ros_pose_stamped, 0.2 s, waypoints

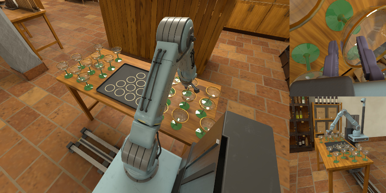R 12 -548 97, -13 -36 -92, -31 -87 39, 27. Base. Camera -23 117 706, 31 -57 -76, -88 -48 0
pose: {position: {x: 0.0124, y: -0.5478, z: 0.0967}, orientation: {x: 0.966, y: -0.168, z: -0.034, w: 0.194}}
gripper: {position: 0.0270}
base: {forward: 0.0000, left: 0.0000, turn_left: 0.000}

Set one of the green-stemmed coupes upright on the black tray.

pose: {position: {x: 0.0108, y: -0.5519, z: 0.0919}, orientation: {x: 0.966, y: -0.166, z: -0.036, w: 0.195}}
base: {forward: -0.0003, left: 0.0000, turn_left: 0.000}
